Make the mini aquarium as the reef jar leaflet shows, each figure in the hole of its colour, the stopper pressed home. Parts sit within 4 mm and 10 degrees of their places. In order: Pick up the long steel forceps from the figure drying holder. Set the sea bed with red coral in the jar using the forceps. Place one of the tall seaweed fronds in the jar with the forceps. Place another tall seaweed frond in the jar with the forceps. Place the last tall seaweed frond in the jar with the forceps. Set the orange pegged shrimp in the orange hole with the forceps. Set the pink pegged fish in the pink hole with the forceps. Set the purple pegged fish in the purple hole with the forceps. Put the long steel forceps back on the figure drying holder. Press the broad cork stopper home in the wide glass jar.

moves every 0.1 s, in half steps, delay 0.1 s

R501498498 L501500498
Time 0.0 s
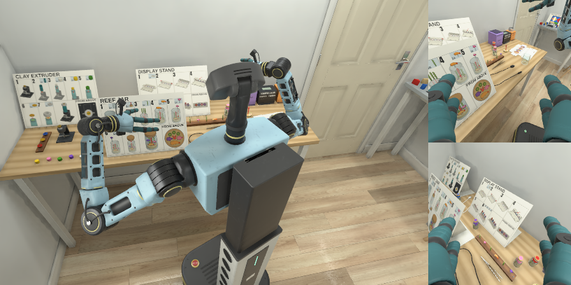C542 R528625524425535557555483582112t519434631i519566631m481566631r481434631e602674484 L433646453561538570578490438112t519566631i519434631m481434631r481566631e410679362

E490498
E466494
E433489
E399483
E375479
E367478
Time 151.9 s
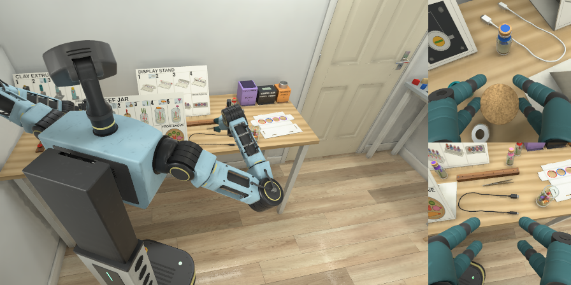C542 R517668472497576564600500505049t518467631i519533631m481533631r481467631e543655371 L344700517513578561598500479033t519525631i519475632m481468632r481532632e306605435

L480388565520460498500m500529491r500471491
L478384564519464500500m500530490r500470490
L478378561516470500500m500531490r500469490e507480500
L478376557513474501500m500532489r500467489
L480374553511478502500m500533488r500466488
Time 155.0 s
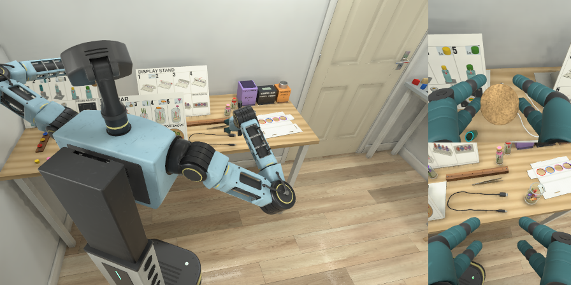C542 R528668471498576564600500502049t518467631i519533631m481533631r481467631e552655368 L348650545489565575599500514033t519525631i519475632m481469632r481532632e320598437

B502493497
B502494497
B502495499
hold
B501499500
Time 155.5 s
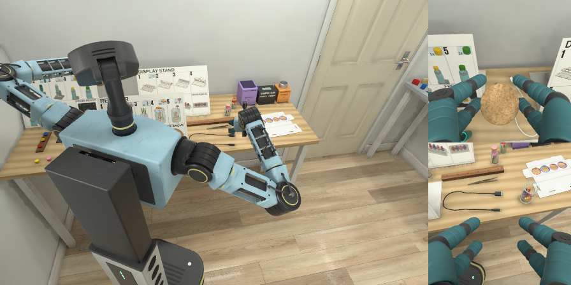C542 R533668470499576565600500502049t518467631i519533631m481533631r481467631e555655367 L353650546490565575599500513033t519525631i519475632m481469632r481532632e324598438

hold
B501498499
B501496498
B502494497
B503493497
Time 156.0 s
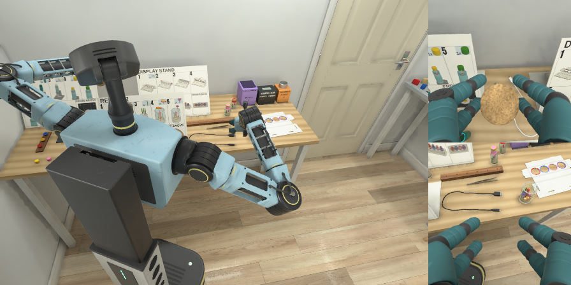C542 R534668470499576564600500501049t518467631i519533631m481533631r481467631e556655367 L354650546490565575599500513033t519525631i519475632m481469632r481532632e325598438

B503492497
B504491497
B504490496
B504490496
B504490496
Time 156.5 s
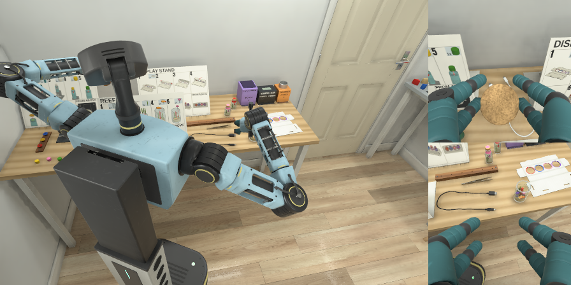C542 R540668469500576564600500500049t518467631i519533631m481533631r481467631e561655366 L361650547491565575599500512033t519525631i519475632m481469632r481532632e330598440

B504490496
B504491496
B503491497
B503492497
B503493497
